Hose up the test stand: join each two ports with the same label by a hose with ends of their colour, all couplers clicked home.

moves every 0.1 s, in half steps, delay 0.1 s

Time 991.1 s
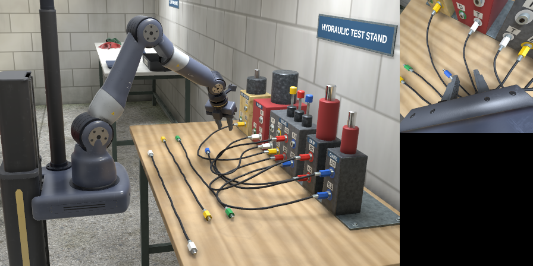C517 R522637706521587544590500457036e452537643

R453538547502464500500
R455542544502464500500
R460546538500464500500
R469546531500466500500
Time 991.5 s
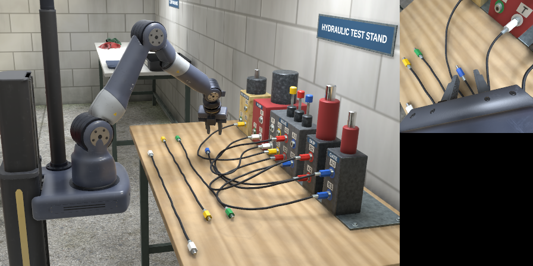C517 R512646717508587549599500484036e455541650

R478542520500470500500
R487534509502476500500
R492522501
R496510500500496500500
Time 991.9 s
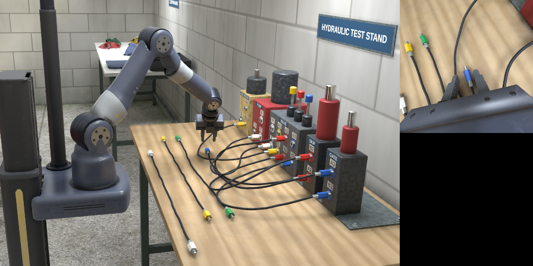C517 R507655722497587550600500507036e460547655

R498502498
hold
hold
hold
R500514498500500500497
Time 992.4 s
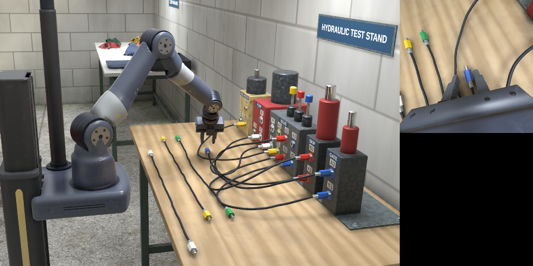C517 R507657722496587549600500509036e461548656

R500530498
R500542500
R498544500
R498532498
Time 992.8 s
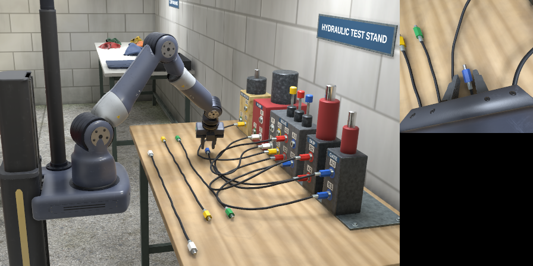C517 R507664722495587549600500509033e463551658

R498516498502500500500
R500506498
hold
hold
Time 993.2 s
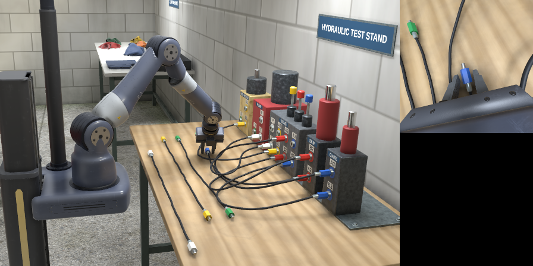C517 R507668722495586550600500509033e465554659

R498498498500500500467
hold
R498500498
hold
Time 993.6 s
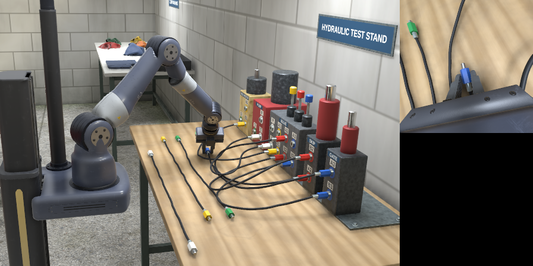C517 R507668722495587550600500509021e465554659

hold
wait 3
R500488498
R500474498500502498500
R503448494500506498500
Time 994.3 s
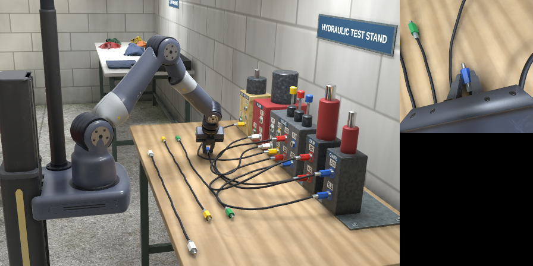C517 R507666722495587550600500509020e465554659

R505426490500512500500
R510418481500522500500
R513418473500530500500
R518426462500534500500
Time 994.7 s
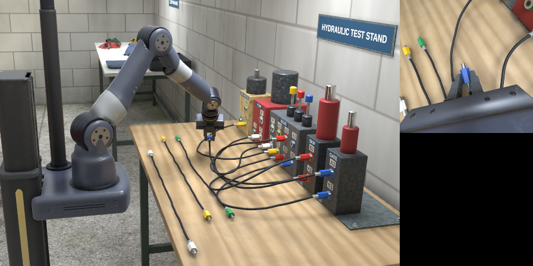C517 R509651720503587550600500496020e458546654

R523434448500536500500
R528444439500536500500
R531454431500534500500
R532464425500534500500
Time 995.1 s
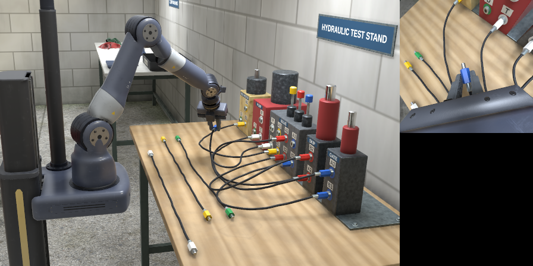C517 R514638708516586548595500469020e450537644

R534470421500536500500
R535476419498536500500
R535480419498534500500
R535484419498534500500
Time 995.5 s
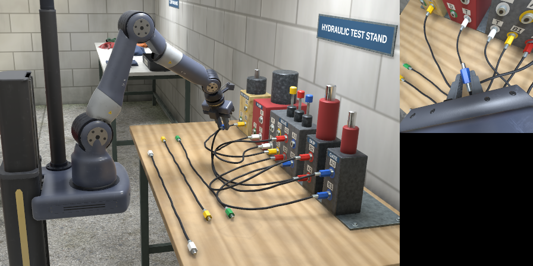C517 R522632691528586542583500445020e446532636

R537488417498536502500
R539492418500534502500
R541494418500534500500
R544498422498534500500
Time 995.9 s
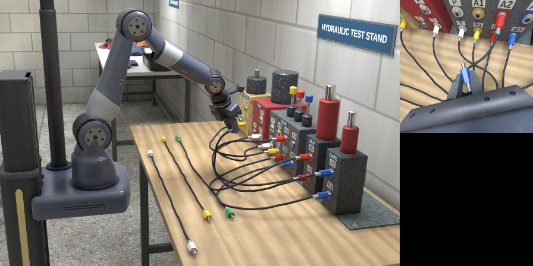C517 R531630674537586533566501425020e444531631

R550504427498534500500
R559512436498534500500
R568516447498536500500
R570520467500534500500
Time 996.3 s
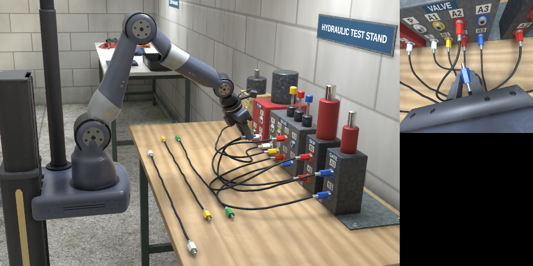C517 R543632659545587522543500410020e449533628

R572520483500530500500
R567516497498520498500
R556510506498512498500
R541502508
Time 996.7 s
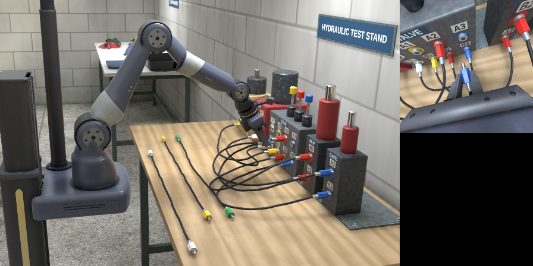C517 R558636656548587512524500403020e460539631

R528498505
R516498502
hold
R500498500
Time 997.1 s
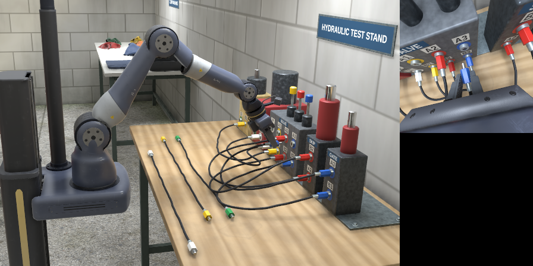C517 R564636658549587511523499403020e465543632

hold
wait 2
R507498493502498500500
R515498490
R521498488
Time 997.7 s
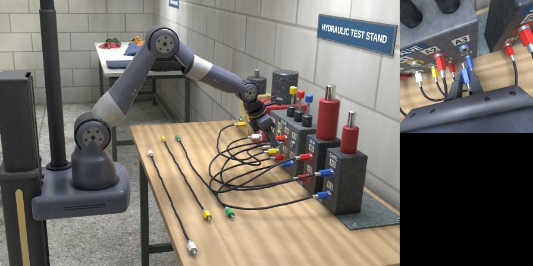C517 R566636657549587512523500403020e466544632

R521498490500500502500
R521498494
R520498498
R520500502
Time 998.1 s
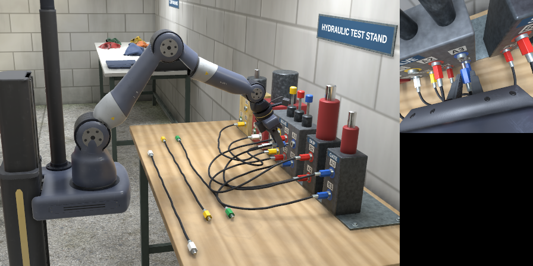C517 R570636656548587512523501403020e470546632

R522498504
R524496504500498498500
R528496505
R533496507501500494500
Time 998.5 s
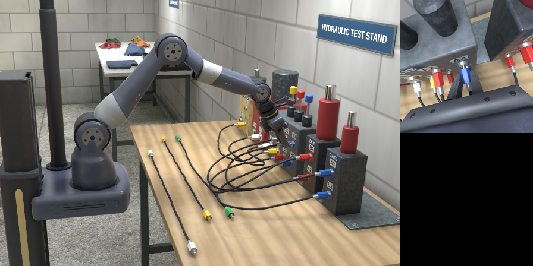C517 R575636657547587512524501403020e473550632

R539496508
R537496508
R531494507
hold
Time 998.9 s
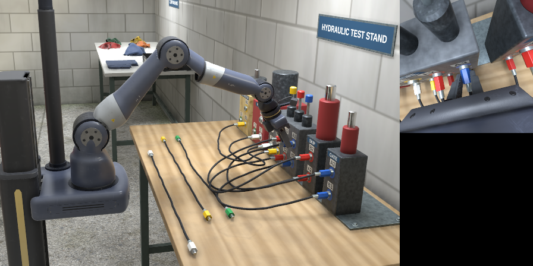C517 R577637657546588511524500403020e475552633

R529496507
R512496501503500492500
R496498498503500494500
R492498497
hold
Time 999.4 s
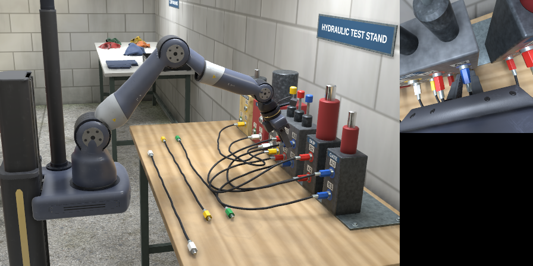C517 R577637657547587512524501403020e474551633

hold
R498498498500500500516
R498496498
R492488497
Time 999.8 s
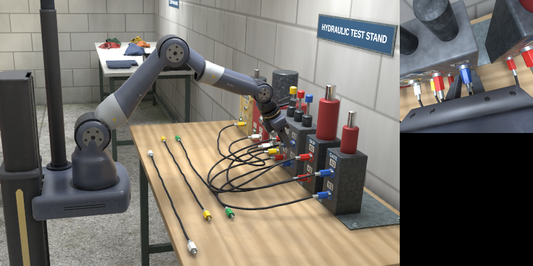C517 R577637657548587512524501403029e474551632

R482476496
R459464492
R437456485500498500500
R419466482500490500500
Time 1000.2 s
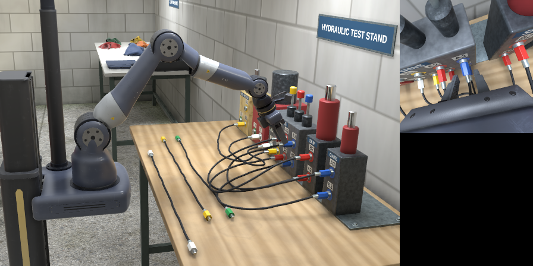C517 R570631656548587512524501403036e469546631

R410482479500480500500
R406498478500470500500
R408508480500464500500
R413518483500464500500
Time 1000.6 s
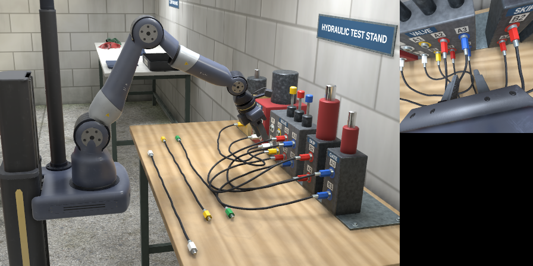C517 R551628652545587521541501409036e455535627

R421520484500464500500
R443516490500472500500
R468510495500482500500
R486504497500490500500
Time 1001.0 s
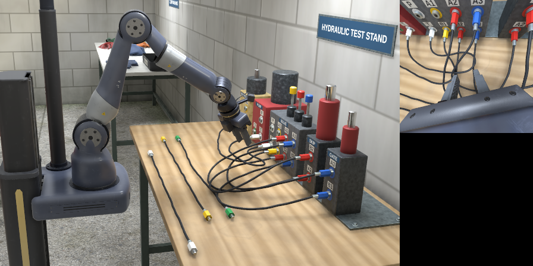C517 R536632649540586531560501420036e447531623

hold
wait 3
R500500500
hold
R500500500
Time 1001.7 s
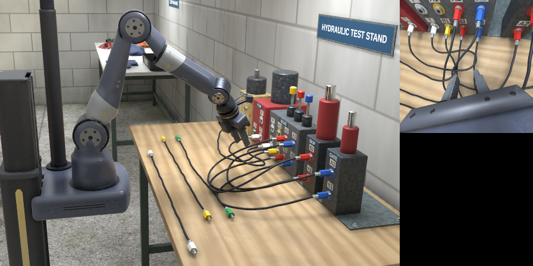C517 R535633649539586532563501422036e446531622

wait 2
B500501500
B500506500
B500517500
B500529500
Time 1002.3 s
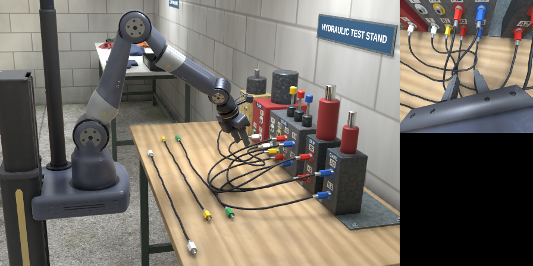C517 R535633650539586532563501422036e446531623

R498500504498500500500 B500540500
B500548500
B499555501
B499559501
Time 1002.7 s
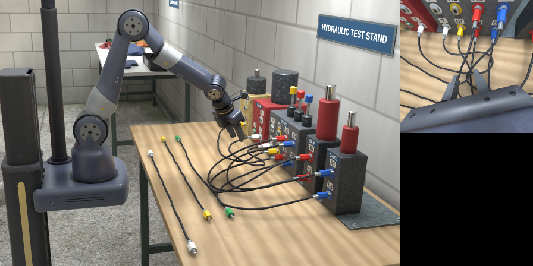C517 R532633666539587532563500422036e443531639

B500562500
B500564500
B500561501
B500558500
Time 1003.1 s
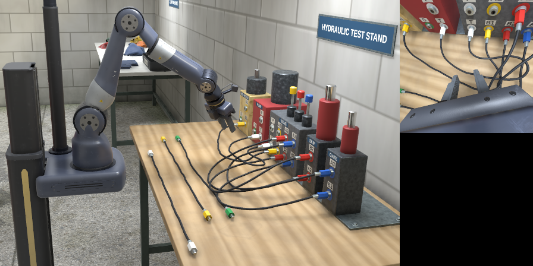C517 R525633693539587531563500422036e436531666

B500551500
B499544500
B499534501
B500522500
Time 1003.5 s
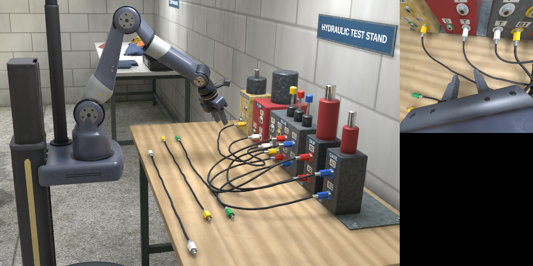C517 R520633716539587531563500422036e431531689

B501511500
hold
hold
hold
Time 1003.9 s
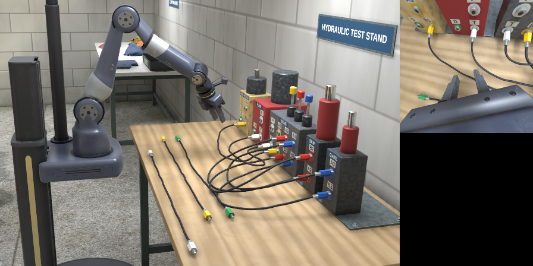C517 R519633722539587531563500422036e430531695

hold
R493500505500498500500
R485502512500492500500
R471506527500482500500
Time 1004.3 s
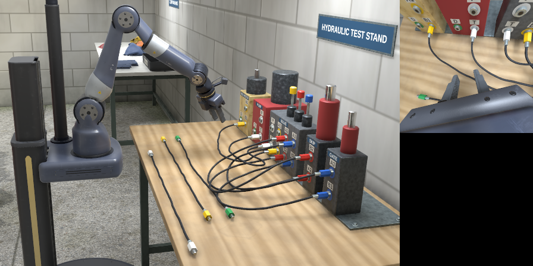C517 R518633722539587532563500423036e430531695

R458508540500474500500
R451510547500468500500
R449510547500466500500
R449512547500466500500
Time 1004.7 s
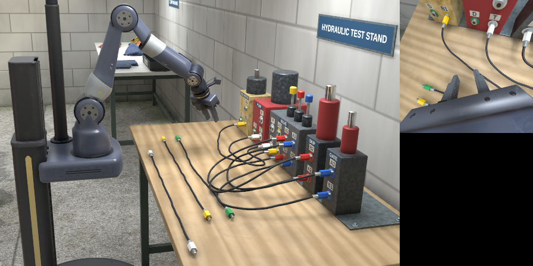C517 R510635730532587538576500435036e428530696

R449514547500466500500
R449516545502464500500
R449516545502464500500
R451518543500466500500
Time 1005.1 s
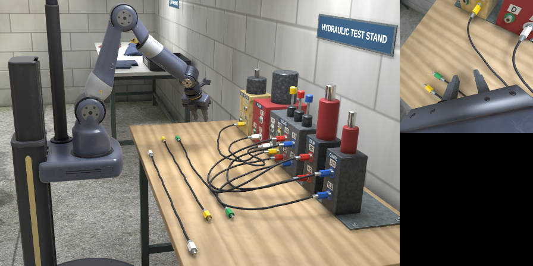C517 R499638741521587545591500458036e427530699

R451518545500468500500
R451520543500466502500
R451524541500466502500
R451528541502466500500
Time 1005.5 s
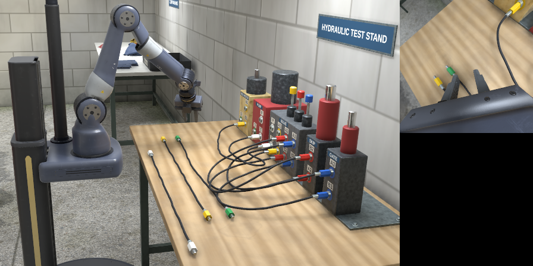C517 R488642751508587549599500483036e428531702

R454530539502466500500
R460536532500466500500
R467538527500468500500
R474536517500472500500
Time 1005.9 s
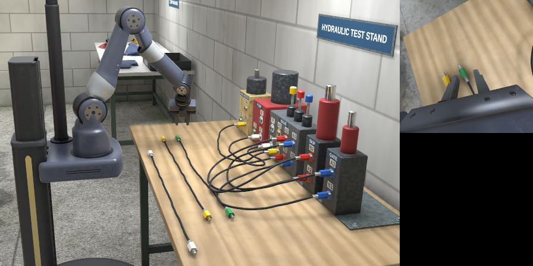C517 R478650759495587550600500509036e432534708

R485530508500478500500
R494520503500488500500
R498508500
R498502498
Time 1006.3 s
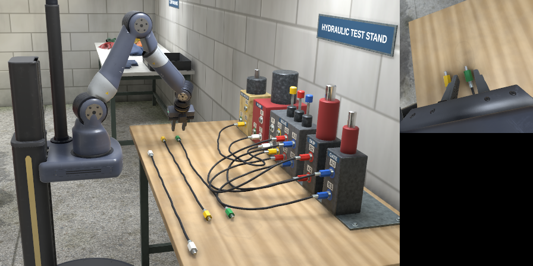C517 R474656762487587548597500526036e438538712

hold
hold
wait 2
R500508498500498500497
R500520498
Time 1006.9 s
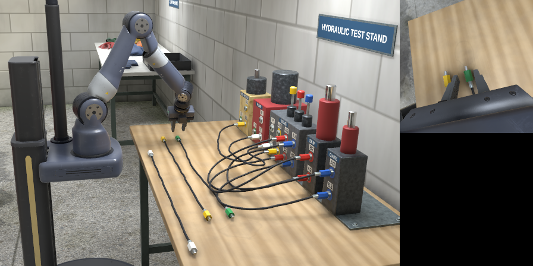C517 R474657762487587548597500526036e438538712

R500530498
R498534498
R498534498502498500500
R498530500
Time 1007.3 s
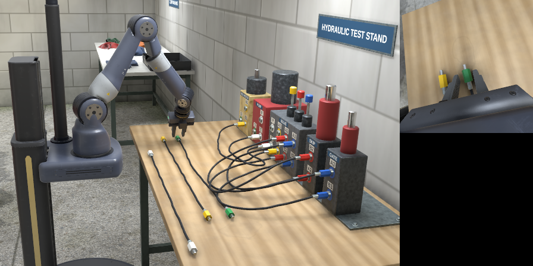C517 R474664762486587548596500527033e442541714

R500520500
R500510498
hold
R498500498
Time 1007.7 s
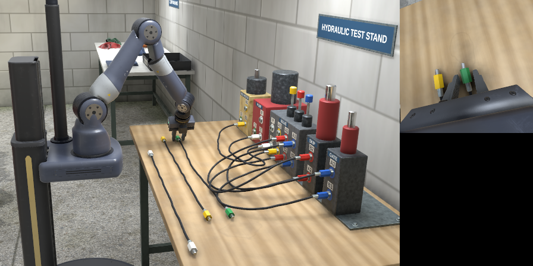C517 R474668762486586549596500527033e446544715

R498500498500500500467
hold
hold
R500502500
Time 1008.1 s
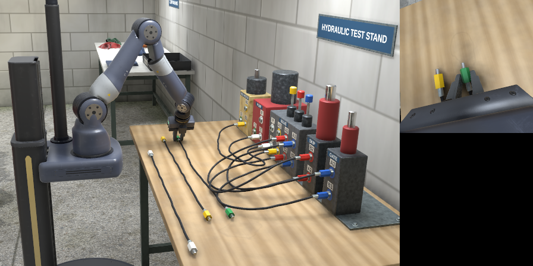C517 R474668762486586549596500527021e446544715

hold
hold
R500494500
R500484500
R502466502500504498500
